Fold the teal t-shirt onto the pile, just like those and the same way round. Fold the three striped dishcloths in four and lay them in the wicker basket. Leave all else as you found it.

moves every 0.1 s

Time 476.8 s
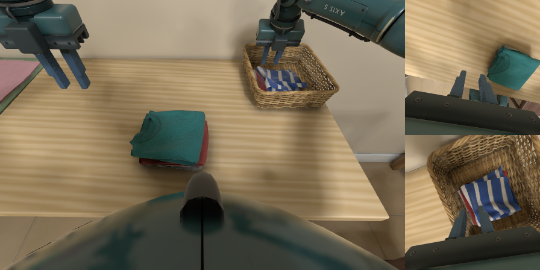C551 R551578389507596528599497486026e585530309 L438555328499600500600501499029e380522286 E500552

R506468491
R503469487
R501472487
R500484491
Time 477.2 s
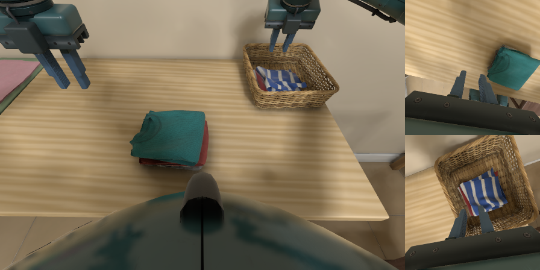C551 R552565384507596528599497486026e589524306 L438555328499600500600501499029e380522286 E500552

R500495497
hold
hold
R500496492498500500500
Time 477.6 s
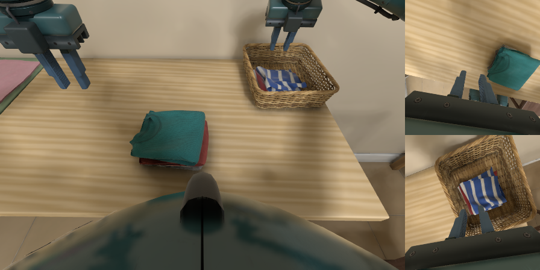C551 R552565383507596527599496486026e590523306 L438555328499600500600501499029e380522286 E500552

R500491483497499501500
R501485473496498501500
R501483465495498501500
R500483461495498501500
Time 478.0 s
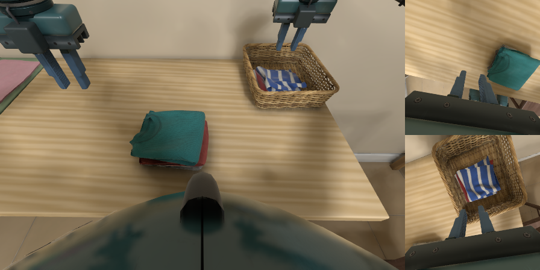C551 R553559371505597522599497488026e595521303 L438555328500600500600500499029e380522286 E500552

R499486460494497501500e518491486
R498491459494497501500
R498495458494497501500
R497498458493497501500
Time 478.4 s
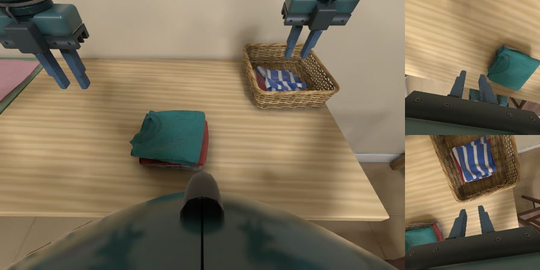C551 R552555356504599516600497492026e603519296 L438555328500600500600500499029e380522286 E500552

R497499458493498502503
R496500457494498502500
R496500457494498501504
R494500457493497501500
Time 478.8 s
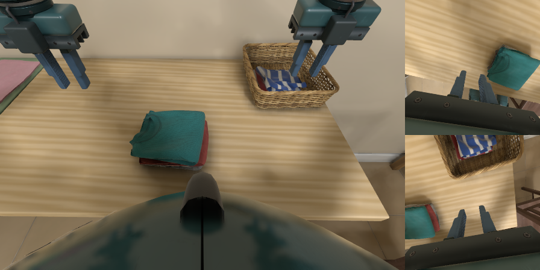C551 R550555335501600506600499496030e609519291 L438555328500600500600500499029e380522286 E500552

R494500458493497501500
R495500465495498501500
R497500475496499501500e504496494
R498500487e502497497
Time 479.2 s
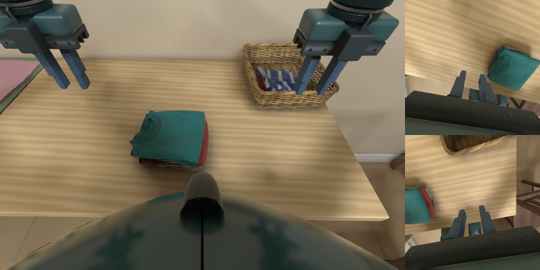C551 R548555322500600500600500499030e612519288 L438555328500600500600500499029e380522286 E500552

hold
hold
hold
E502500
E515498
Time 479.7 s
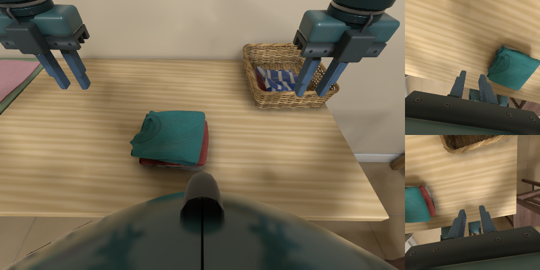C551 R548555322500600499600500499030e612519287 L438555328499600500600501499029e380522286 E500552

E541493
E573486
E605480
E632475
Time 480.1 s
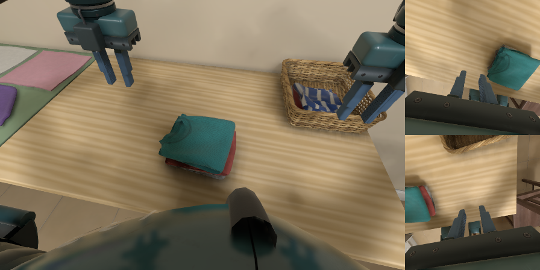C549 R569556306500600499597500474030e622520257 L463556339499600500597501475029e397522313 E514549

E649472
E655471
E651472
E636475
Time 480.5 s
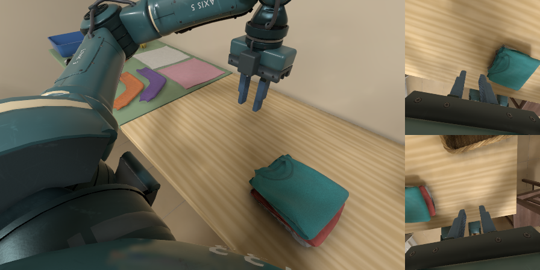C542 R598558247499600500562500422030e612522175 L534558336500600500562501422029e465525355 E551542

E611480
E577486
hold
hold
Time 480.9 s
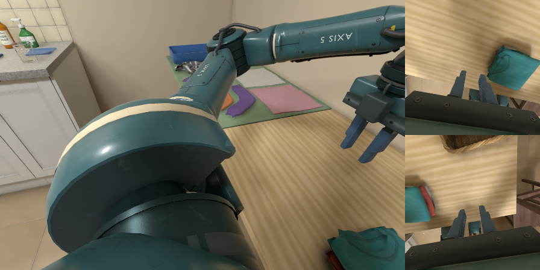C538 R597560206499600500527500404030e582524134 L572560313500600500527501404029e516526357 E574538

hold
hold
hold
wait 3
B500501500
